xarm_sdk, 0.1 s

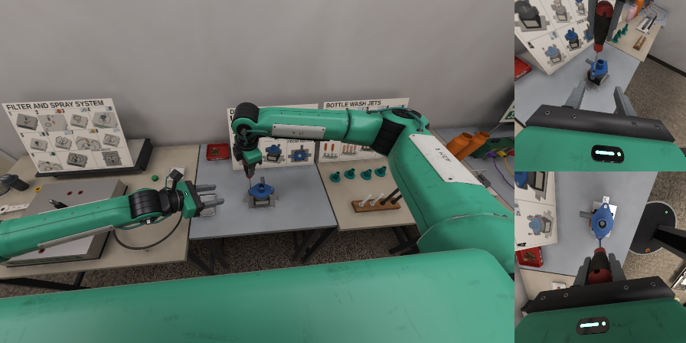R 538 -14 1102, 1 0 -100, -93 -36 -1, 33. L 461 103 1071, 38 -78 -50, -89 -45 2, 55. Base. Head -5 53. Camera 130 -5 1622, 60 -6 -80, -9 -100 0
right.set_servo_cartesian([537.7, -14.3, 1101.9, -179.6, 0.1, -69.1])
right.set_gripper_position(253)
left.set_servo_cartesian([460.9, 103.1, 1070.6, 178.1, -60.2, -61.8])
left.set_gripper_position(426)
base.move(0.0, 0.0, 0.0)
head.move(-5.4, 52.7)

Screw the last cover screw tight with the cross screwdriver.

right.set_servo_cartesian([535.7, -15.0, 1102.1, -179.7, 0.1, -44.1])
right.set_gripper_position(0)
left.set_servo_cartesian([460.9, 103.1, 1070.5, 178.2, -60.2, -61.8])
base.move(0.2, -0.1, 0.0)
head.move(-5.5, 52.6)
